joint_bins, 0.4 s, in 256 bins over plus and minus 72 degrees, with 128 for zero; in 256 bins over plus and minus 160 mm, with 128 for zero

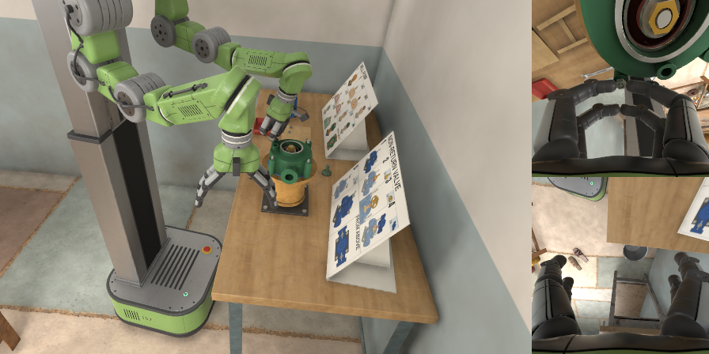R joints 24 -22 91 47 111 158 72, 446 -361 307, 0 -1 -100, 96 28 0, 126, tips 18 -82 142, 18 82 142, -18 82 142, -18 -82 142. L joints -20 -13 86 24 123 146 -143, 434 63 217, -25 6 -97, -24 -97 0, 11, tips 19 14 130, 18 -13 130, -18 -8 128, -18 8 128. Torso joints 830. Base. Camera 619 -922 836, -15 77 -62, 97 23 5

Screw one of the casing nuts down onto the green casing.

128 128 129 127 127 129 127 255 128 128 128 128 128 128 128 128 128 128 128 128 136 121 112 162 145 130 214 31 128 128 128 128 127 128 128 123 130 128 133 130 125 128 128 128
